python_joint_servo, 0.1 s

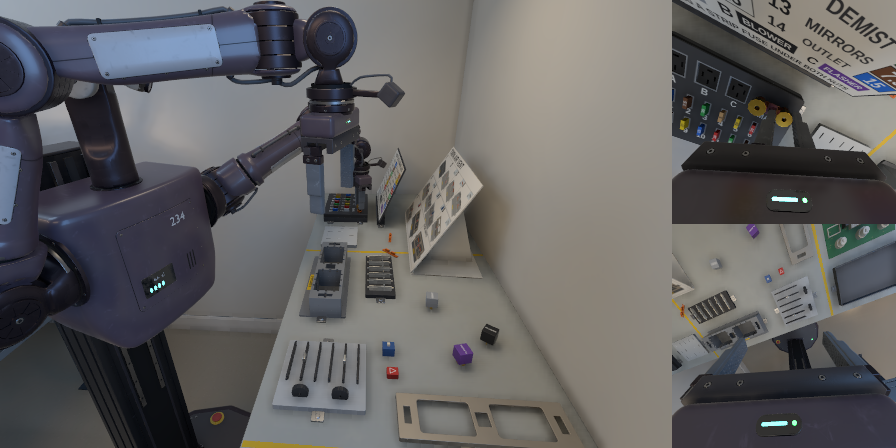R joints 166 -13 -139 70 -21 91 -159, 437 80 355, 0 0 -100, 0 -100 0, 110. L joints -52 142 -82 68 70 38 -163, 272 725 63, 0 0 -100, 62 -78 0, 24. Torso joints 621. Base. Camera 629 -380 536, -34 84 -43, 93 37 -2
right.servo_j([2.900, -0.226, -2.424, 1.225, -0.374, 1.588, -2.770])
right.gripper.move(0.110)
left.servo_j([-0.914, 2.477, -1.435, 1.185, 1.219, 0.672, -2.838])
left.gripper.move(0.024)
torso.move(0.621)
base.move(0.000, 0.000, 0.000)

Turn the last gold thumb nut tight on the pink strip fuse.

right.servo_j([2.902, -0.224, -2.424, 1.227, -0.375, 1.587, -2.770])
left.servo_j([-0.909, 2.478, -1.439, 1.186, 1.222, 0.676, -2.839])
left.gripper.move(0.034)
base.move(0.000, 0.000, 0.001)
